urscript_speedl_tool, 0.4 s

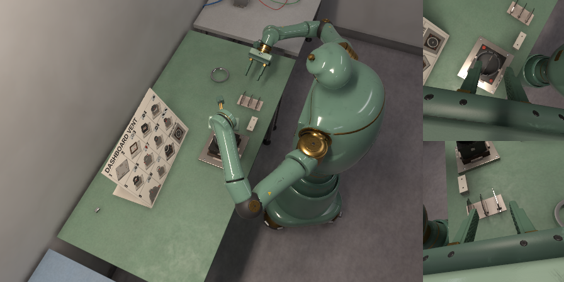R 141 1294 1083, -43 57 -70, -85 0 53, 55. L 5 1144 716, 4 86 51, 99 1 -10, 40. Base. Camera 1406, -4 87 49, 100 4 0

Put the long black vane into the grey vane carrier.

speedl(in_tool([-0.017, 0.025, 0.113, 0.30, 0.01, -0.21]), a=5) # right
rq_move(128) # right
speedl(in_tool([-0.122, 0.040, -0.045, 0.25, 0.48, -0.36]), a=5) # left
rq_move(163) # left
set_base([0.000, 0.000, 0.000])
